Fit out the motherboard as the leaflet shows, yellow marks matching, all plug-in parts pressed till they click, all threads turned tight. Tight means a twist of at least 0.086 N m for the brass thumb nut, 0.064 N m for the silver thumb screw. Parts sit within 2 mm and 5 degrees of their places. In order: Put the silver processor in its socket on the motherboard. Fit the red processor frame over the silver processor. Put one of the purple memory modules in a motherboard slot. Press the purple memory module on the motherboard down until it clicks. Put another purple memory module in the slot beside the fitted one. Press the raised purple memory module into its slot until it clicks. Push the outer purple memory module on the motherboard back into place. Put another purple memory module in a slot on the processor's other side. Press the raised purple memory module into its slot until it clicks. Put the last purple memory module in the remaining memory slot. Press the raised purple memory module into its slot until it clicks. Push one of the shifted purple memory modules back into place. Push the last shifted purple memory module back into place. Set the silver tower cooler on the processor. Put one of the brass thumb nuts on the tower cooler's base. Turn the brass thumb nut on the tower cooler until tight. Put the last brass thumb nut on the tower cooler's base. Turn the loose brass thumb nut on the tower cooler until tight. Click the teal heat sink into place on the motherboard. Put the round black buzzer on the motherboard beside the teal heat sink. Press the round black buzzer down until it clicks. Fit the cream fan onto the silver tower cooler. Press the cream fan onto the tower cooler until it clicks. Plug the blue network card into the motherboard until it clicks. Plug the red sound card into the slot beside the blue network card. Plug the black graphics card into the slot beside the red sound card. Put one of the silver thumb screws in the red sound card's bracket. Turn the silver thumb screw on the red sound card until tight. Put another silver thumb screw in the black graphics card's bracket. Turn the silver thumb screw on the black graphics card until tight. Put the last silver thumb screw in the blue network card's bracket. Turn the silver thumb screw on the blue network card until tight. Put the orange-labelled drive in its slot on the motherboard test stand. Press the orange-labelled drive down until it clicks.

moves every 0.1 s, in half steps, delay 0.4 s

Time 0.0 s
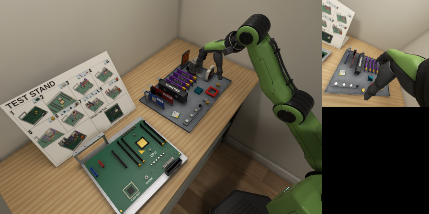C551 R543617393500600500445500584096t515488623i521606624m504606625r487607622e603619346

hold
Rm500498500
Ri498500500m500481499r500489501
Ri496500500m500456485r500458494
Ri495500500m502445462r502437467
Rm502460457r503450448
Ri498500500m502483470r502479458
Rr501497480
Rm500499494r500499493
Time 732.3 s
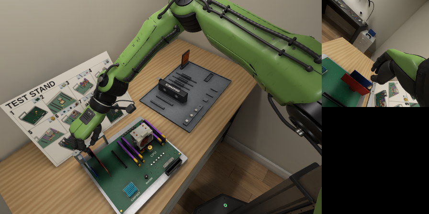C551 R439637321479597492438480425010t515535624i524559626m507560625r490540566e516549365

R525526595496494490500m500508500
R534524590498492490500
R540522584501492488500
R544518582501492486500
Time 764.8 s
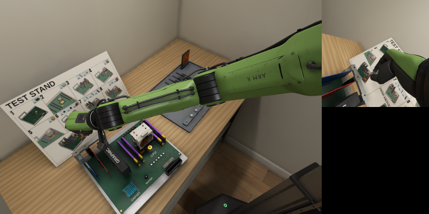C551 R426645337479595523404475514001t517536624i516560625m507545563r490543556e532592342

R500508498484532491500
R502528504486530491500
R502542506486524491500
R502534504492514494500
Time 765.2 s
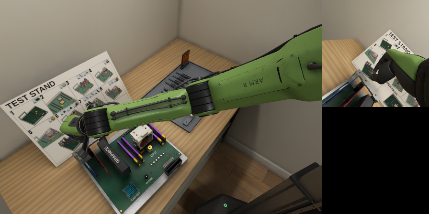C551 R425645331489599512409485538001t516536624i516560625m507545563r490543556e526594334

hold
R502498502
hold
hold
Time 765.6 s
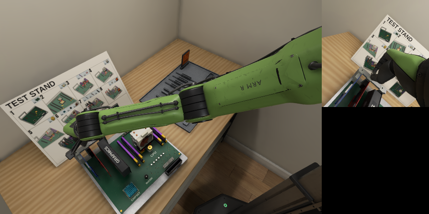C551 R426651332496600504417494556001t516536624i516560625m507545563r490543556e521594328

R500500502502502494500
R500500502503502488500
R498500500502500490500
hold
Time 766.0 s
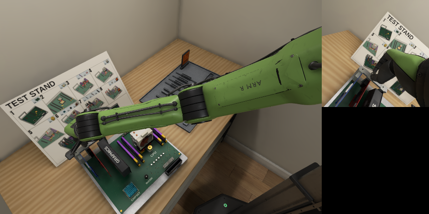C551 R426652332497600503418496557001t516536624i516560625m507545563r490543556e521594328

R502500500
hold
hold
hold
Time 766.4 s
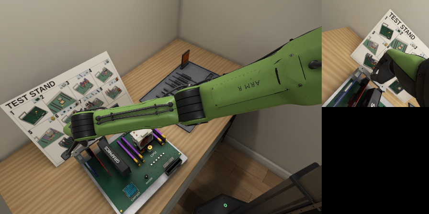C551 R426653332503600505418500558001t516536624i516560625m507545563r490543556e518593326

R500502498
R500508500e500508500
R500510500e500514500
R500506500
hold
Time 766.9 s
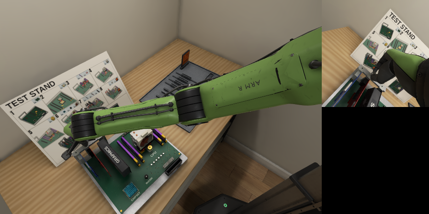C551 R426653332503600505418500558001t516536624i516560625m507545563r490543556e518593326

Rt500511496
hold
hold
hold
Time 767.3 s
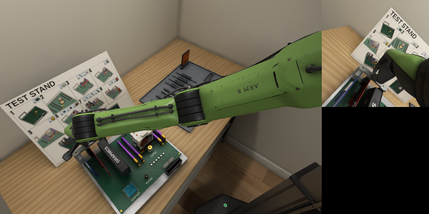C551 R426654332503600505418500558001t516536624i516560625m507545563r490543556e518595326

R500502500
R500504500
R500506498e500508500
R500506498e502510502
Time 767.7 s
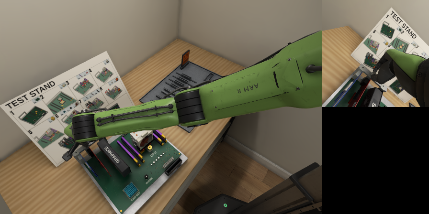C551 R426654332503600505418500558001t515536624i516560625m507545563r490543556e518595326

R500506500e502508502
hold
hold
hold
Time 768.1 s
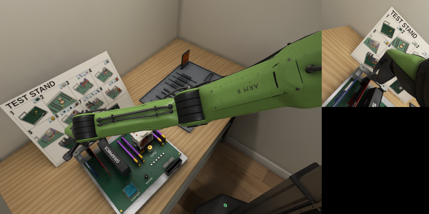C551 R426655332503600505418500558001t515536624i516560625m507545563r490543556e518595326

R502506502t501515495i502485495
R502508502t501516494i502484494
R504508502i503484494
hold
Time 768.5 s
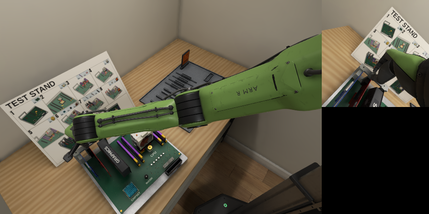C551 R426655332503600505418500558001t515536624i516560625m507545563r490543556e518596326

R502508502
hold
hold
R502506500
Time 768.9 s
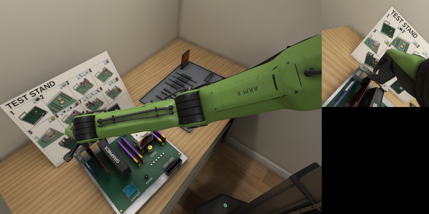C551 R426655332503600505418499558001t515537624i516559625m507545563r490543556e518596326

R500502500
R500500500
R500500500
R498500500
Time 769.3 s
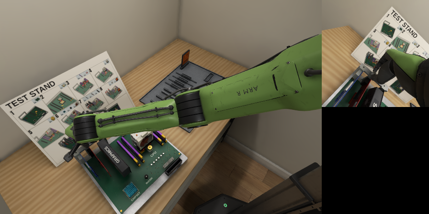C551 R426655332503600505418499558001t515537624i516559625m507545563r490543556e518596326

hold
hold
hold
Rt503516495
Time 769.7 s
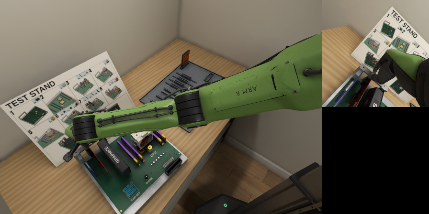C551 R426655332503600505418500558001t515537624i516559625m507545563r490543556e518596326

hold
hold
hold
hold
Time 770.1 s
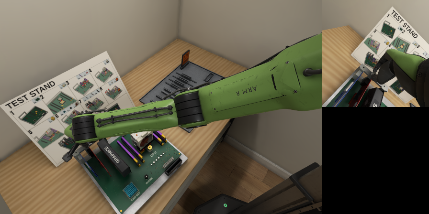C551 R426655332503600505418500558001t514537624i516559625m507545563r490543556e518596326

R500502502
R500504502
R502506502
R502508500500498500500
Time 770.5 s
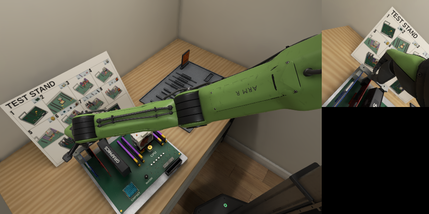C551 R426655332503600505418500558001t515536624i516559625m507545563r490543556e518596326

R502510502
R502510502
hold
hold
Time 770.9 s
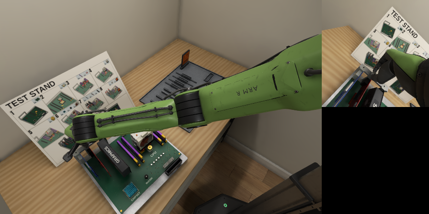C551 R426655332503600505418500558001t515536624i516559625m507545563r490543556e518596326

R502512502t504520492i503480492
R504516504498502500500t504521491i503479491
R504516504494514502500t504522491
R506514506488526503500t504521491
